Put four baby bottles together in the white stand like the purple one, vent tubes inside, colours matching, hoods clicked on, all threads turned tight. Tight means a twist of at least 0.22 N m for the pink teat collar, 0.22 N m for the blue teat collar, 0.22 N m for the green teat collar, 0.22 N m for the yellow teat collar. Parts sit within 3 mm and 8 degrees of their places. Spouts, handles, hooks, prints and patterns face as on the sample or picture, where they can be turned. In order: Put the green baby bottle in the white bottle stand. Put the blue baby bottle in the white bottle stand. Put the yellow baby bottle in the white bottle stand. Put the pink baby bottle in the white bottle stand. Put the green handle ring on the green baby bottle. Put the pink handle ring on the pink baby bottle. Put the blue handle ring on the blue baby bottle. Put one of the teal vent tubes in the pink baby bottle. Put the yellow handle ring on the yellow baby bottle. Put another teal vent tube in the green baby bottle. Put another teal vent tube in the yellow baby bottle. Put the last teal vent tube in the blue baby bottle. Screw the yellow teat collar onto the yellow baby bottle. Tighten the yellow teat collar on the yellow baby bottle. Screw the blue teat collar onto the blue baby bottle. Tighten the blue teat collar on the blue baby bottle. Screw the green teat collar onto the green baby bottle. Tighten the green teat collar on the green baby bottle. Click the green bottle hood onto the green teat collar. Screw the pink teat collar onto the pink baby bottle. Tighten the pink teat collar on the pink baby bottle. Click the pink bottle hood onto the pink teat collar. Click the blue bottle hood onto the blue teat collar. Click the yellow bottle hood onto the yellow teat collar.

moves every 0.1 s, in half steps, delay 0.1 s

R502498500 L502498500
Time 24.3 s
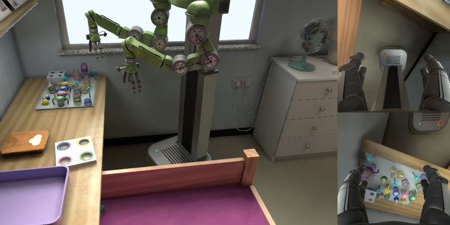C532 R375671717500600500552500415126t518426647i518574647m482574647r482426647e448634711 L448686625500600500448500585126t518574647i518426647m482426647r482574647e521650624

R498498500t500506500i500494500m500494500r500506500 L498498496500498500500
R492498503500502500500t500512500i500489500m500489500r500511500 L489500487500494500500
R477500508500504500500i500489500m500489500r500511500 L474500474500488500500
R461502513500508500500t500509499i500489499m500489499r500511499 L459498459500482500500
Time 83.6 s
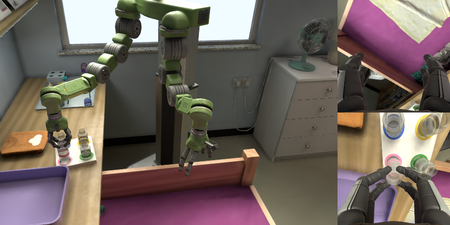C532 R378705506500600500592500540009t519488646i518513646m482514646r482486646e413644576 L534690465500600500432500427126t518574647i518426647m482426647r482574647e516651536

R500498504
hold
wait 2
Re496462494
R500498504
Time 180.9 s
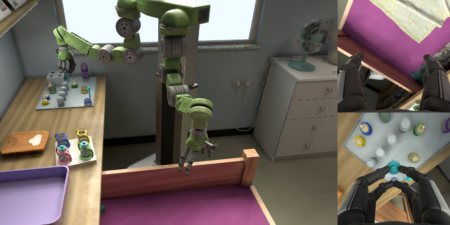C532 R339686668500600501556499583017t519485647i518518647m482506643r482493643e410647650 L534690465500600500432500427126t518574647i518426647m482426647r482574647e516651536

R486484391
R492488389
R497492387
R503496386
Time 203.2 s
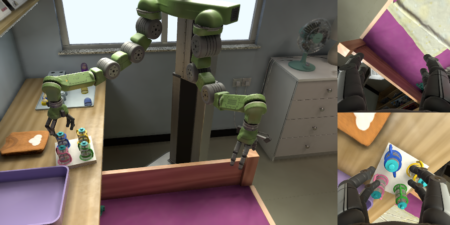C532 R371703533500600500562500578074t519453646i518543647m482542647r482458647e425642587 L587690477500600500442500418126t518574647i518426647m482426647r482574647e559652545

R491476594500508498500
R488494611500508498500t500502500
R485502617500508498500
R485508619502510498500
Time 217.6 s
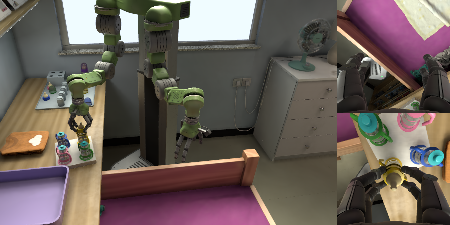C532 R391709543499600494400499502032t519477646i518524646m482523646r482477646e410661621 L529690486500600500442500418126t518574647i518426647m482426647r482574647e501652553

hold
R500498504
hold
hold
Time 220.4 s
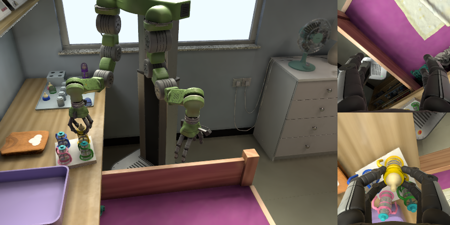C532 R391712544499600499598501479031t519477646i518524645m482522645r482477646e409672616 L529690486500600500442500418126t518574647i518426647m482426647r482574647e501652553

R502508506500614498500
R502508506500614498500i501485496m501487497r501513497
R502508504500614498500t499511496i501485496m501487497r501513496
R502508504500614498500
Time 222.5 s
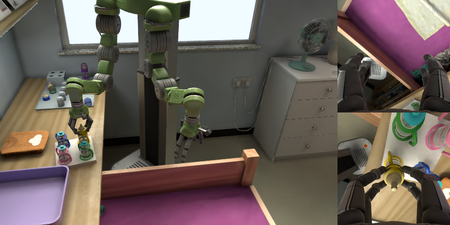C532 R392711543500600500421500439034t519476646i518526646m482524646r482476646e409676614 L529690486500600500442500418126t518574647i518426647m482426647r482574647e501652553

R500496502500442500500t500497500i500502500m500502500r500497500
R500498502500414500500t500496500i500503500m500503500r500497500
R500498502500398500500t500498500i500502500r500497500
R500498504500390500500t500498500m500503500r500497500
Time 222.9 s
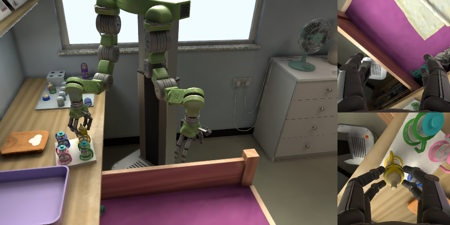C532 R392711544500600500450500414039t519473646i518528646m482527646r482473646e409675614 L529690486500600500442500418126t518574647i518426647m482426647r482574647e501652553

R500498502500388500500
R500500502500388500500
R500498502500388500500t500499500i500501500m500501500
R500498504500388500500t500499501
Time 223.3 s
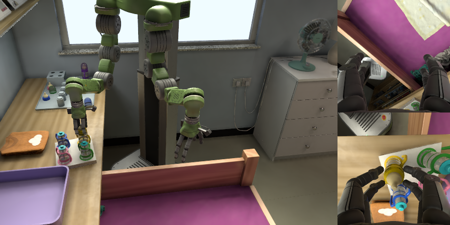C532 R392711544500600500529500404042t519471646i518529647m482529646r482471646e409674615 L529690486500600500442500418126t518574647i518426647m482426647r482574647e501652553

R500498504500388500500
R500498502500388500500
R500498502500390500500
R500498502500390500500
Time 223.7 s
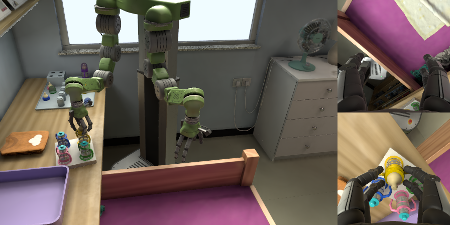C532 R391711544500600500590500456044t519470647i518530647m482530646r482470646e409671615 L529690486500600500442500418126t518574647i518426647m482426647r482574647e501652553

R500498502500388500500
R500498504500388500500
R502498502498388500500
R500498502498390500500
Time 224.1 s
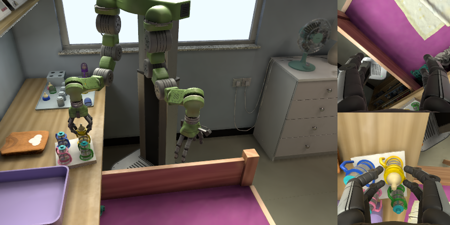C532 R392711544500600500593500536044t519470647i518530647m482530646r482470646e409668616 L529690486500600500442500418126t518574647i518426647m482426647r482574647e501652553

R500498502500390500500
R500498504500388500500
R500498504500388502500
R500498504498388500500
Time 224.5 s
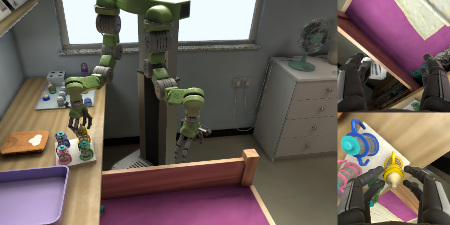C532 R392710544500600500537500593044t519470647i518530647m482530646r482470646e409665616 L529690486500600500442500418126t518574647i518426647m482426647r482574647e501652553

R502498502500388500500
R500498502500388500500
R500498502500388500500
R500498504500388500500
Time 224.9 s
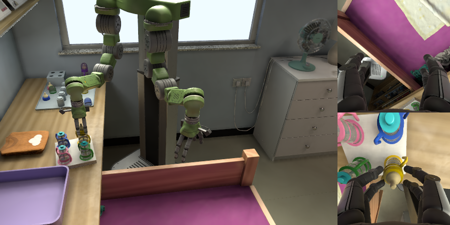C532 R392710544500600500457500590044t519470647i518530647m482530646r482470646e410662617 L529690486500600500442500418126t518574647i518426647m482426647r482574647e501652553

R500498502498392500500
R500498502498406500500
R500498502500424500500
R500498502500456500500
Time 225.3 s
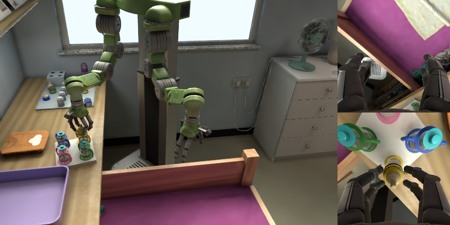C532 R392710544500600500406500534044t519470647i518530647m482530646r482470646e410659618 L529690486500600500442500418126t518574647i518426647m482426647r482574647e501652553

hold
R500500504
hold
R500500504500500500500
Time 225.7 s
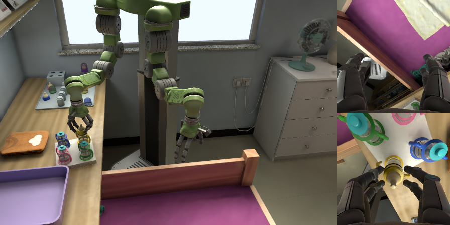C532 R392710544500600500401500516044t519470647i518530647m482530646r482470646e410658618 L529690486500600500442500418126t518574647i518426647m482426647r482574647e501652553

R500498502
Rt500506500i500495500m500495500r500505500
R500494500t500512500i500489500m500489500r500511500
Rt500513500i500488500m500488500r500512500
Rt500506500i500489500m500489500r500510500
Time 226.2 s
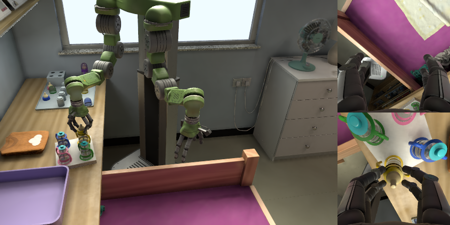C532 R392709543500600500401500515030t519478647i518524647m482524647r482476646e410658618 L529690486500600500442500418126t518574647i518426647m482426647r482574647e501652553

Rt500500499i500498500m500500499r500505500
R500502504t499514494i500483493m500482493r500517493
R500508504t499526488i500467483m500467483r500534483
R500514506t499534481i500455471m500455472r500545471
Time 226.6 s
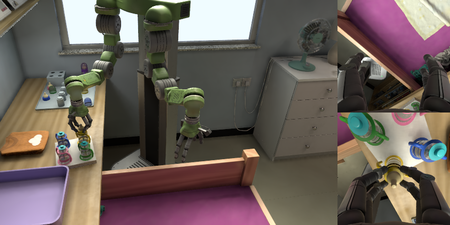C532 R392709543500600500401500516024t519482646i518521647m482521646r482479647e410658618 L529690486500600500442500418126t518574647i518426647m482426647r482574647e501652553

R501522508
R501530508
R501534508502510500500
R501534508502526498500t499530483
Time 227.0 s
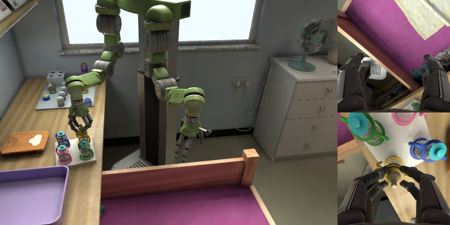C532 R392710543499600499401499516022t519484645i518521647m482521646r482479646e410658618 L529690486500600500442499418126t518574647i518426647m482426647r482574647e501652553

R499534508502552498500
R499534508500584496500
R499534510500604496500
R499534510502610498500
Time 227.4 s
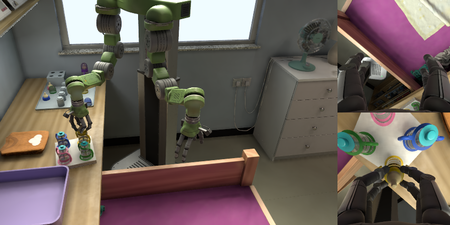C532 R392710543499600499419500559021t520484645i518521647m482521646r482479646e410660618 L529690486500600500442499418126t518574647i518426647m482426647r482574647e501652553

R501534508502612498500
R501534508502614498500
R501534508502614496500
R499534508502612496500
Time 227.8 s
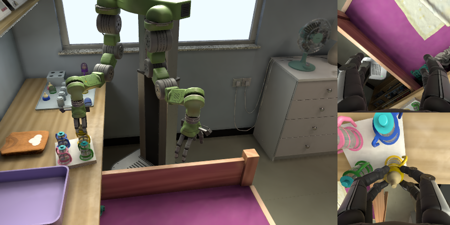C532 R392710543499600499477501597021t520484645i518521647m482521646r482479646e410663617 L529690486500600500442499418126t518574647i518426647m482426647r482574647e501652553

R499534508500614498500
R501534510500614498500
R501534508502614498500
R499534508502614496500
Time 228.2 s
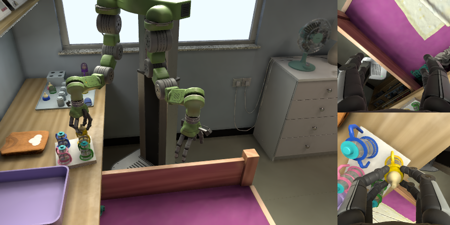C532 R392710543499600499564502577021t520484645i518521646m482521646r482479647e410666617 L529690486500600500442499418126t518574647i518426647m482426647r482574647e501652553

R499534508502612498500
R501534510500612498500
R501534510500614498500
R499534508502614498500
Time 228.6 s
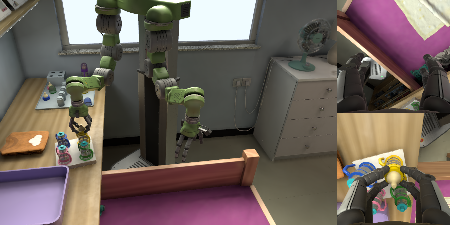C532 R392710543499600498600501505021t520484645i518521646m482521646r482479646e409669616 L529690486500600500442499418126t518574647i518426647m482426647r482574647e501652553

R499534508502614498500
R501532508502612498500
R501532508502612498500
R501532508502614498500
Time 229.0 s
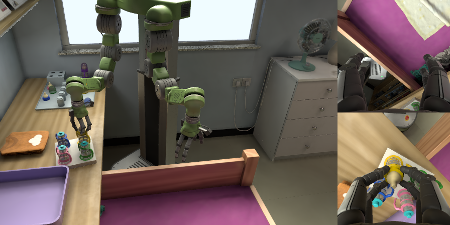C532 R392710543499600499578500438021t520484645i518521646m482521646r482479646e409671615 L529690486500600500442499418126t518574647i518426647m482426647r482574647e501652553

R499532508502614498500
R499532508500614496500
R499532508500612498500
R501532508502610498500
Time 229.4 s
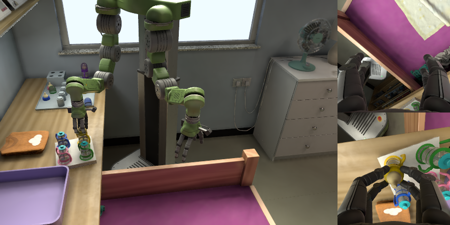C532 R392710543500600499497498400021t520485645i518522646m482521646r482479646e409674614 L529690486500600500442499418126t518574647i518426647m482426647r482574647e501652553

R499532508502596498500
R499532508502570498500
R499532510502544498500
hold
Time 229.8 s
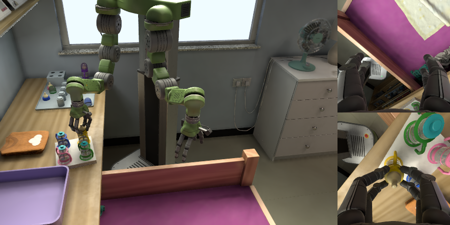C532 R392710543499600499442498419021t520485645i518522646m482521646r482479646e409675614 L529690486500600499442499418126t518574647i518426647m482426647r482574647e501652553

R498524506
R498510504
R498502504
R498502504
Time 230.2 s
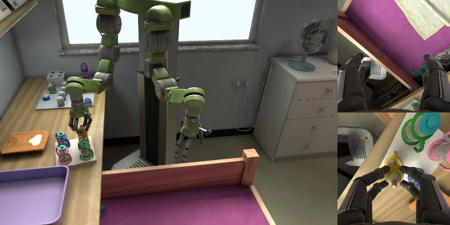C532 R392710543500600500438499421021t520485645i518521646m482521646r482479646e409675614 L529690486500600500442500418126t518574647i518426647m482426647r482574647e501652553

hold
hold
R500502504500502500500
R500500504500506500500
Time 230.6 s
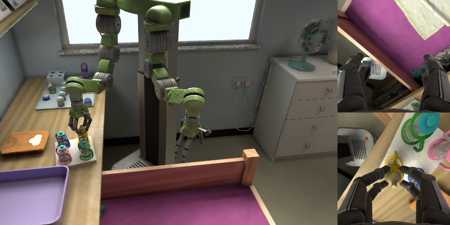C532 R392710543500600500438500422021t520485645i518521646m482521646r482479646e409675614 L529690486500600500442500418126t518574647i518426647m482426647r482574647e501652553

R500500504500524500500
R500500504500546500500
R500500502500556500500
R500500502500554498500
